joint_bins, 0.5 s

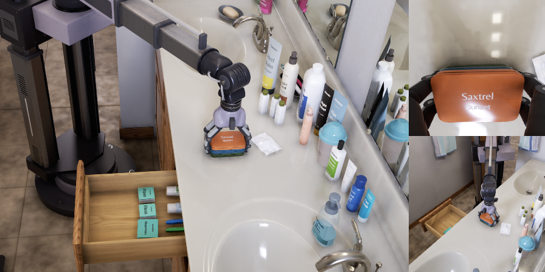R joints 11 169 169 0 -90 -56, 855 -150 825, 0 0 -100, 71 71 0, 96, tips 19 -57 148, 18 55 147, -18 56 147, -18 -56 147. Torso joints 741. Camera 1509 -1216 1921, -43 63 -65, 79 60 5

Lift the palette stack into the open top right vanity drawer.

128 128 128 128 128 128 163 128 126 128 128 131 129 128 131 129 128 125 129 154
